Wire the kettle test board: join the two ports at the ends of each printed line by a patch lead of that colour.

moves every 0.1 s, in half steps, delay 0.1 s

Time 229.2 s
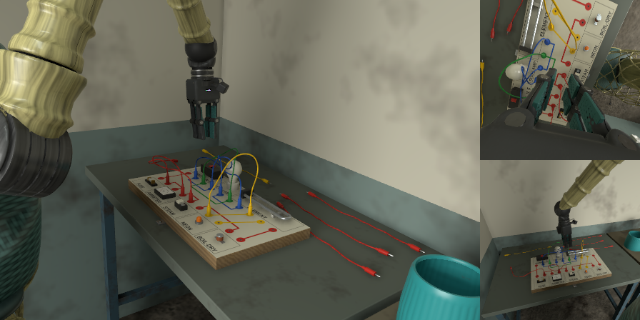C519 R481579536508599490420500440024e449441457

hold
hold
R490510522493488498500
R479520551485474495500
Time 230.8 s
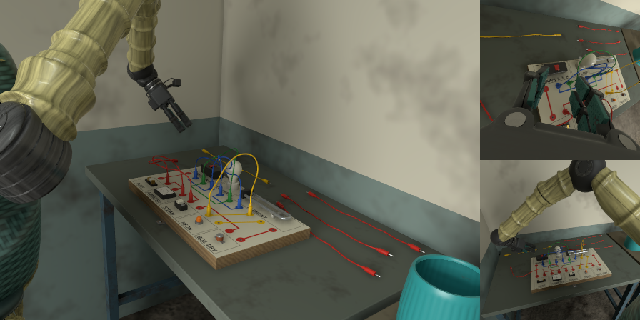C519 R456590599567573489512475404053e443481509

R457526611500436467500e513580545
R459542607503438470500e516586545
R464560597506444473503e519592542
R467572586507448475500e522596537
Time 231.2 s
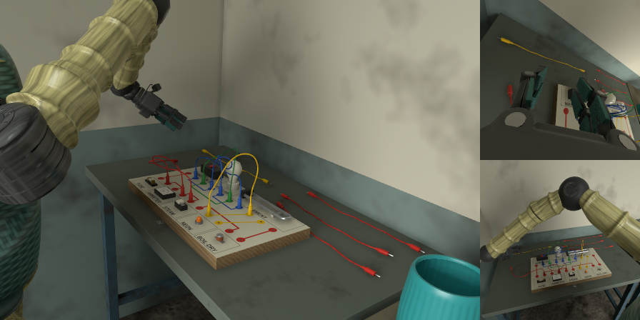C519 R447596623580557521546466418057e445499519

R471586572507456481500e514594533
R478590557506464486500e517594528
R484578542506472489500e513578521
R489562526505480493500e511562515
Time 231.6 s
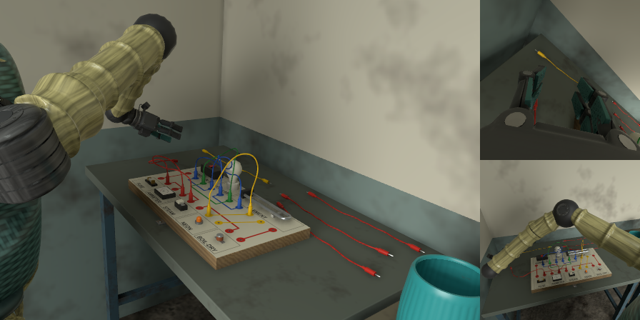C519 R441613639576544547564460434060e448519526

R494532514e511536506
R498512504501494499500e510516502
hold
hold
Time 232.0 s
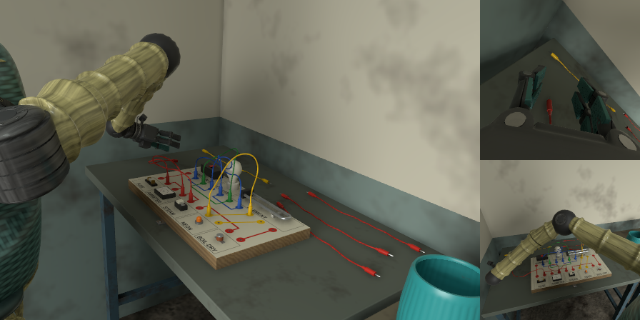C519 R439621643573540555568459439060e449528528

hold
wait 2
R501498499
R501498499
hold
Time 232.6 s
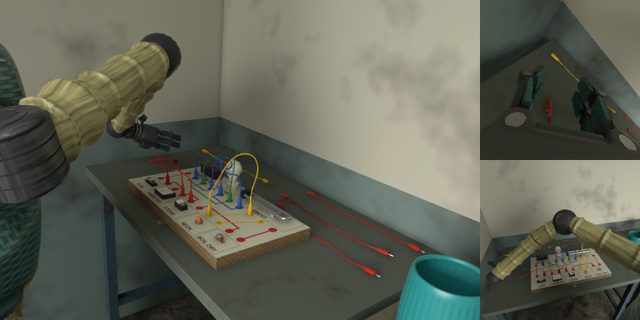C519 R439621643573540555568459439060e450528528

hold
R502504493505500512492
R505510488512498522478
R511516482515496532500e566494478
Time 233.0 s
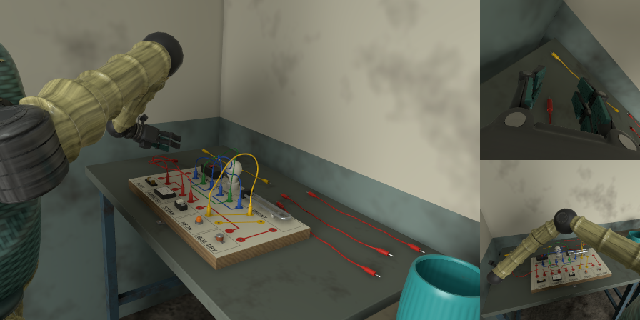C519 R440622642571542557570465438056e451528528

R511522479516494539477e584498471
R510526481518494541500e587506468
R508528482514494536500e578514470
R503530489507494523500e551518482
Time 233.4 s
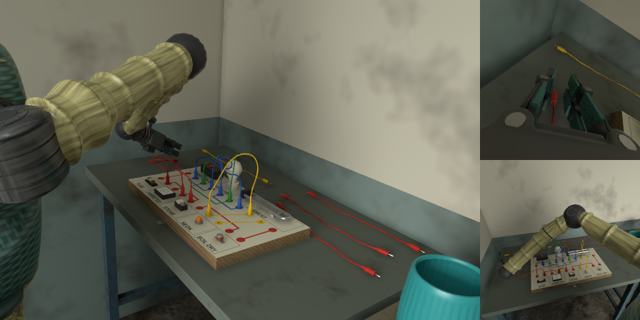C519 R442627638556552565579493439025e467527522

R502528496504498510500e520520495
R499520499
R501508499
hold
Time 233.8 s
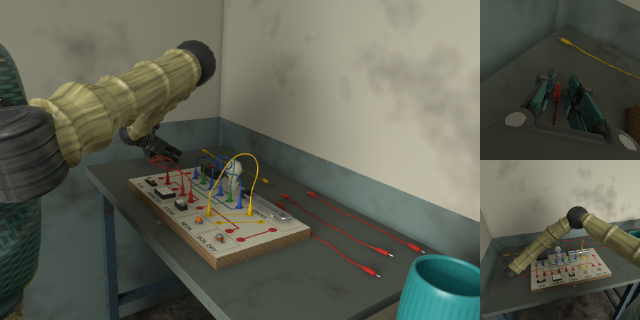C519 R442632637551554567580500440025e473531520

hold
R499498501
hold
hold
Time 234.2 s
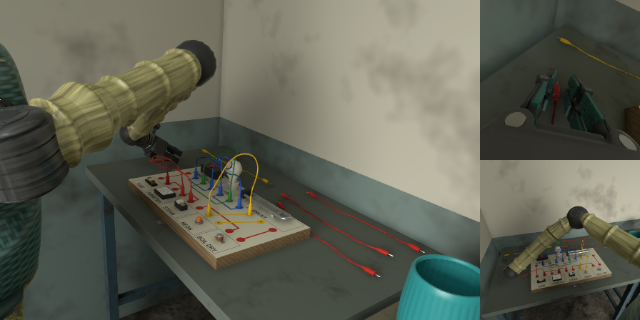C519 R442631637551554567580500440025e473531520

hold
R496500501
R494500503500498500475
hold
hold
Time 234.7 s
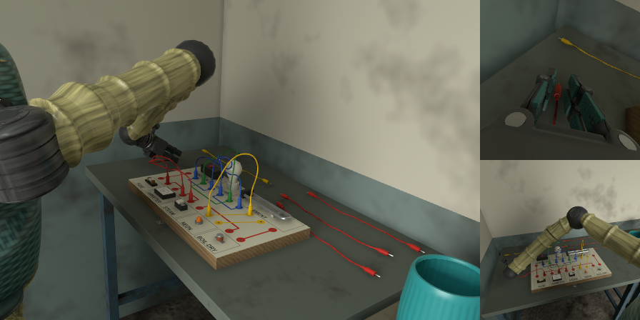C519 R442631637550554567580500440021e473531520

hold
R500496500
R500476500500502500500
R502450496499502501500e506466489
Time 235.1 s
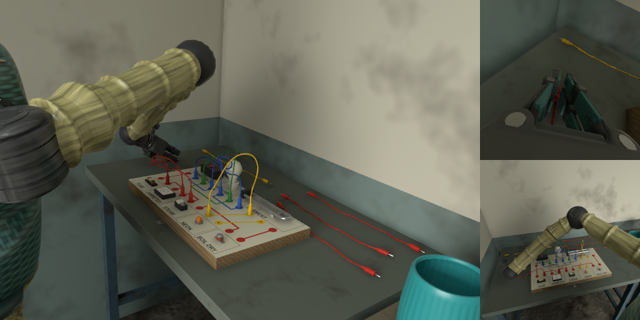C519 R442631637550554567580500440010e473531520

R505424485496504504500e518448478
R510406472491508508500e521432470
R513396461484514512500e525424462
R516396448479516516500e534428454
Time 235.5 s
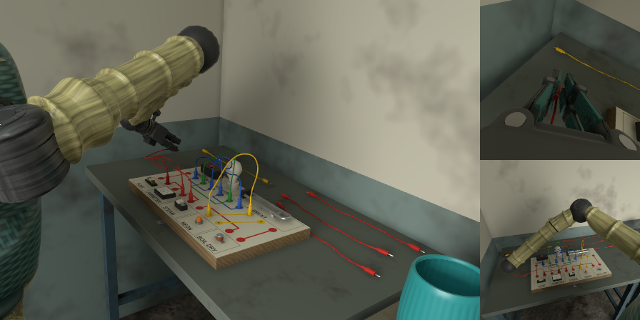C519 R443617634551558564578501438010e476520516

R522408432475522523500e545440449
R530428414472528528500e555454445
R535452399467532535500e567472440
R537472389467534541500e578494438
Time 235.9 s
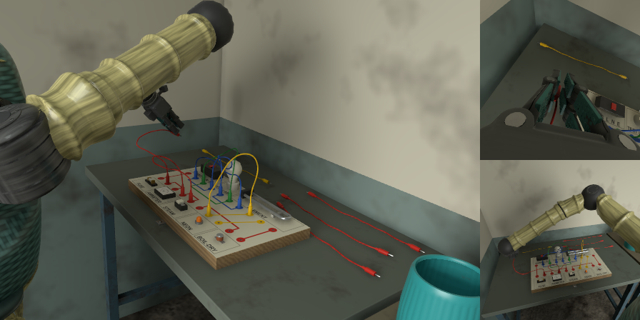C519 R447597620548575546568501426010e485507505

R539484385468536545500e587508433
R540490383468536548500e592518426
R538494383470536551500e595528417
R536496384475538550500e598538409
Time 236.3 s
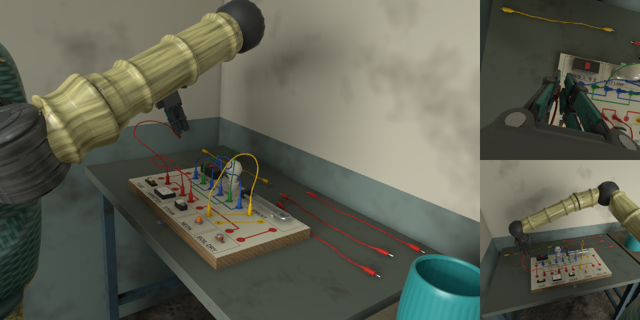C519 R455593596529594517547502412010e503507490

R529508383479536551500
R520526385482534551500
R517554399488530546500e583572404
R514578420491526538500e570582419
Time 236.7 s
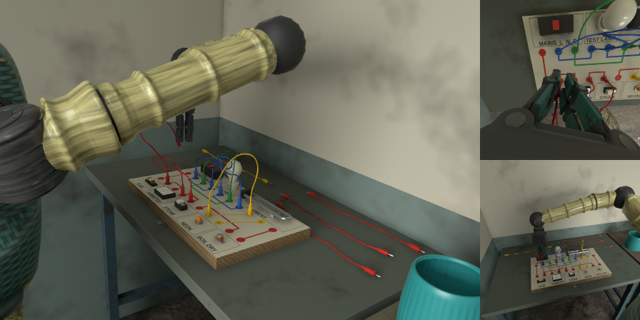C519 R461594571494600500522501403010e523515469

R509592441494518529500e550578442
R501590459495512521500e535566461
R494572476497508511500e518548484
R491554490
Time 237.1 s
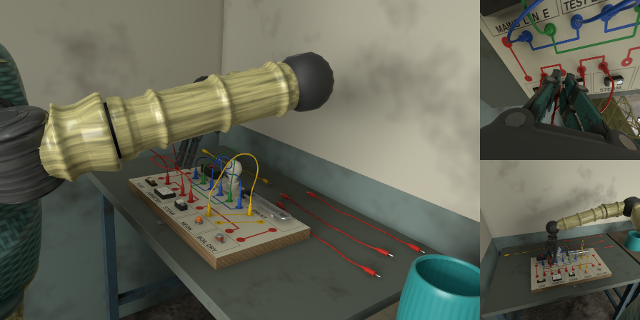C519 R463612558472596498508500400010e535531455

R492530497
hold
R497500500
hold
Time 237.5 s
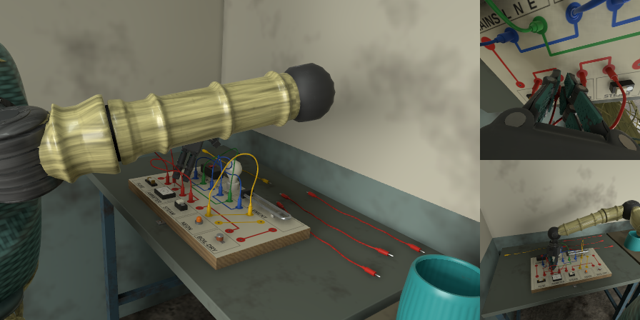C519 R462619556470595498506500400010e535535455

hold
hold
hold
hold
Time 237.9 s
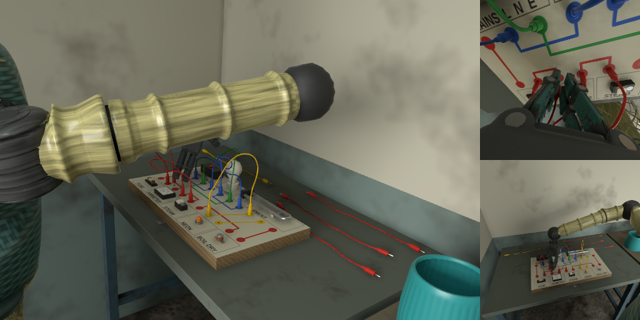C519 R462619556470596498506500400010e535535456

R499500501
hold
R499500501
hold
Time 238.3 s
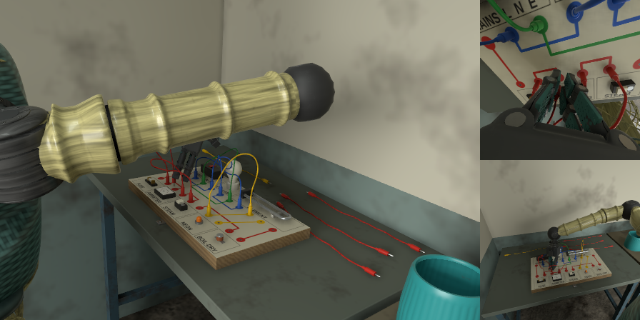C519 R461619557470596498506500400010e535535456

hold
hold
hold
hold
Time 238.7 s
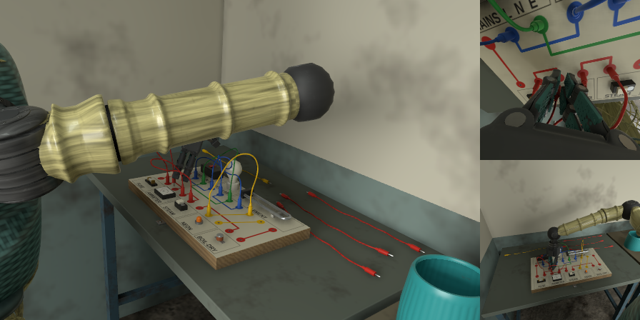C519 R461619557470596498506500400010e535535456

hold
R499506501
R499514501
R500516500
R501514501
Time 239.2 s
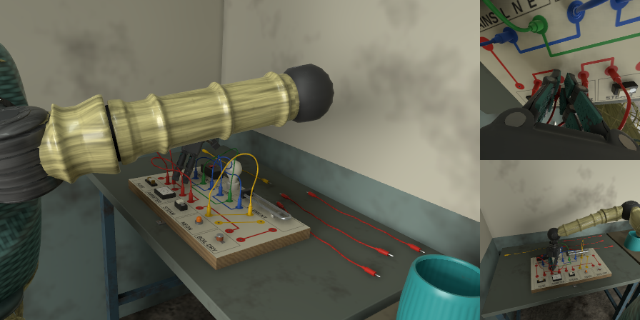C519 R461621557470595498506499400010e535535456

R500512500
R499516501
R499516501501500499500
hold
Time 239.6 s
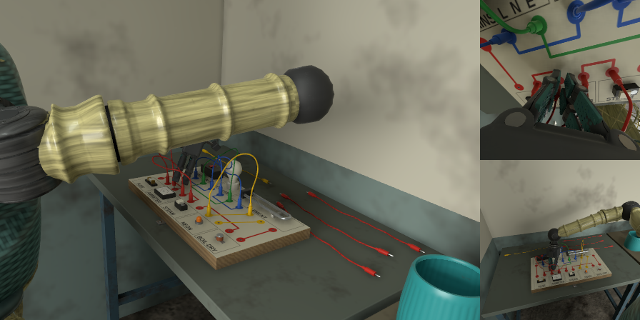C519 R461622557469595498506500400010e535536456

hold
hold
hold
hold
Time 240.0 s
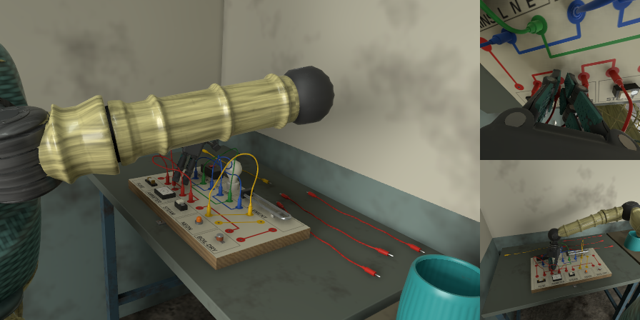C519 R461622557469595498506500400010e535536456

hold
hold
hold
hold
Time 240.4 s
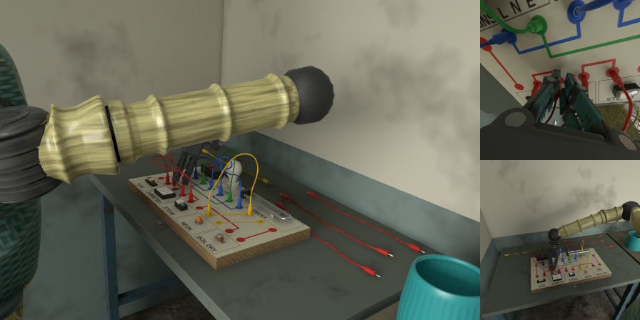C519 R461622557469595498506500400010e535536456

hold
hold
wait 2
R499506501
R497500500
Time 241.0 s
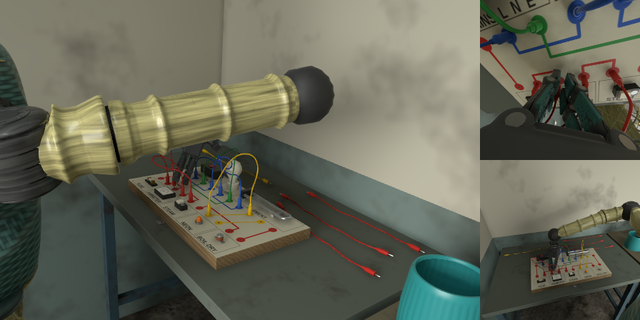C519 R461622557469595498506500400010e535536456

R497500500503500497500
R494504500504500499500e505506493
R497510500
R497516500
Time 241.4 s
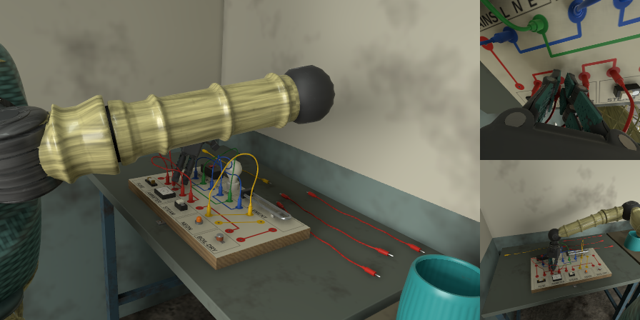C519 R461622557470596500506502400011e535536456

hold
hold
hold
hold
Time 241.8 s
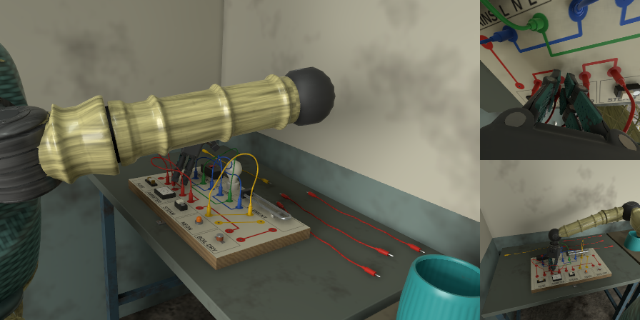C519 R461622557469595500506502400010e536536455

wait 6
R499506501
R499498501
R500496500500500503500
R500496500501500510500
R503502500499500511500
